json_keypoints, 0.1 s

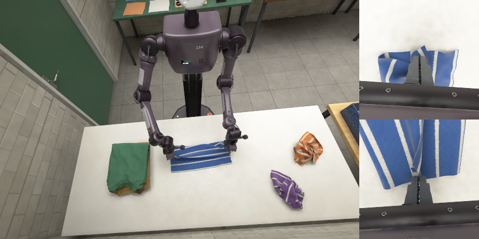R 553 -174 847, 16 1 -99, 99 5 16, 2. L 512 225 840, 16 0 -99, 99 5 16, 1. Base. Camera 855 -23 2014, -45 -7 -89, 1 100 -9
{"right": {"points": [533.8, -174.7, 964.9, 542.7, -174.3, 844.8, 563.9, -173.2, 848.3]}, "left": {"points": [492.3, 223.9, 957.9, 522.3, 225.1, 841.2, 501.2, 224.0, 837.8]}, "base": [0.0, 0.0, 0.000]}

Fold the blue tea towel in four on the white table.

{"right": {"points": [557.6, -172.6, 960.2, 560.2, -173.2, 839.7, 581.0, -171.9, 842.0]}, "left": {"points": [508.4, 224.5, 954.7, 531.6, 225.9, 836.6, 511.8, 224.5, 834.3]}, "base": [0.1, 0.1, 0.000]}
